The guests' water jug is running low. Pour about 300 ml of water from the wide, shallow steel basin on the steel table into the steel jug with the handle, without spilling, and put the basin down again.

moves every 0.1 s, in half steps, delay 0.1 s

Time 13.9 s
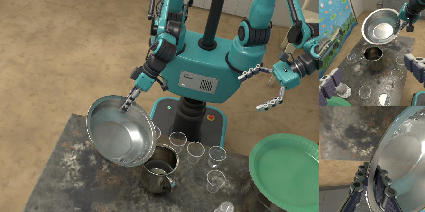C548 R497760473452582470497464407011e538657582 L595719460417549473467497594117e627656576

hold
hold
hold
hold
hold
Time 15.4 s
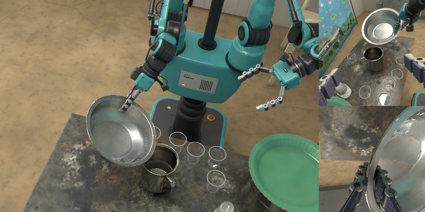C548 R497760473452582470497464407011e538657582 L595719460417549473467497594117e627656576

hold
hold
hold
hold
hold
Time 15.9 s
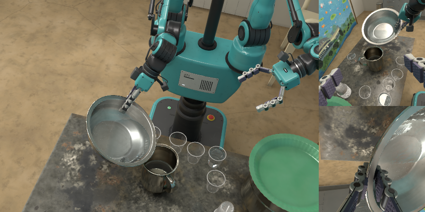C548 R497760473452582470497464407011e538657582 L595719460417549473467497594117e627656576

hold
hold
hold
hold
hold
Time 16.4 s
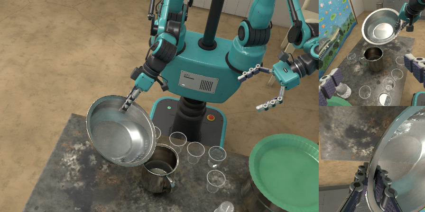C548 R497760473452582470497464407011e538657582 L595719460417549473467497594117e627656576

hold
hold
hold
hold
hold
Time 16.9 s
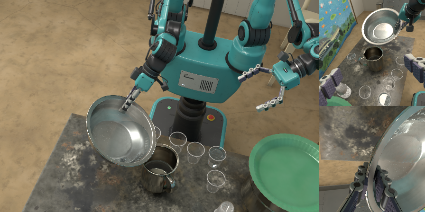C548 R497760473452582470497464407011e538657582 L595719460417549473467497594117e627656576

hold
hold
hold
hold
hold
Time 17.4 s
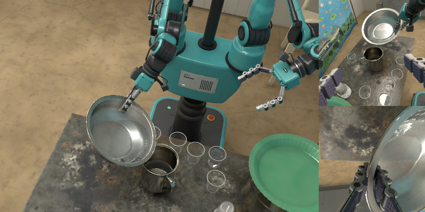C548 R497760473452582470497464407011e538657582 L595719460417549473467497594117e627656576

hold
hold
hold
hold
hold
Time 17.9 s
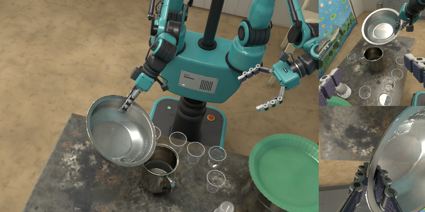C548 R497760473452582470497464407011e538657582 L595719460417549473467497594117e627656576

hold
hold
hold
hold
hold
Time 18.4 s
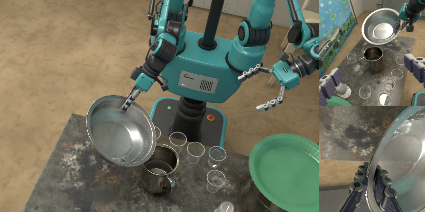C548 R497760473452582470497464407011e538657582 L595719460417549473467497594117e627656576

hold
hold
hold
hold
hold
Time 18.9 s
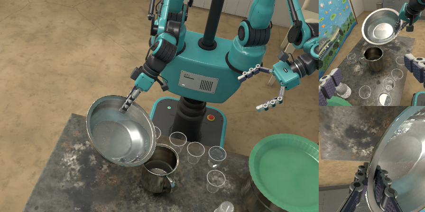C548 R497760473452582470497464407011e538657582 L595719460417549473467497594117e627656576

hold
hold
hold
hold
hold
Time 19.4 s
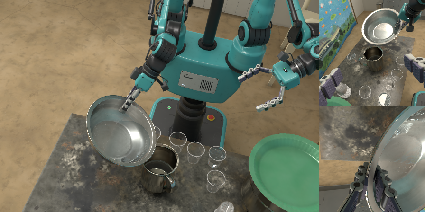C548 R497760473452582470497464407011e538657582 L595719460417549473467497594117e627656576

hold
hold
hold
hold
hold
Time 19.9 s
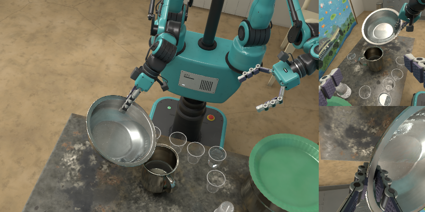C548 R497760473452582470497464407011e538657582 L595719460417549473467497594117e627656576

hold
hold
hold
hold
hold
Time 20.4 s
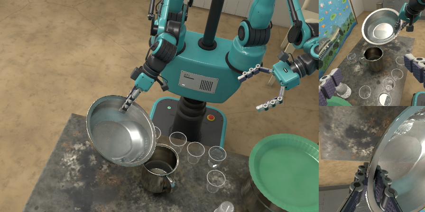C548 R497760473452582470497464407011e538657582 L595719460417549473467497594117e627656576

hold
hold
hold
hold
hold
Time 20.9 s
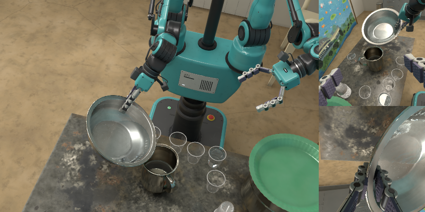C548 R497760473452582470497464407011e538657582 L595719460417549473467497594117e627656576

hold
hold
hold
hold
hold
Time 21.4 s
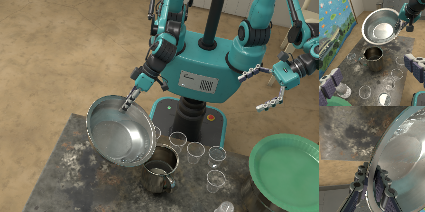C548 R497760473452582470497464407011e538657582 L595719460417549473467497594117e627656576

hold
hold
hold
hold
hold
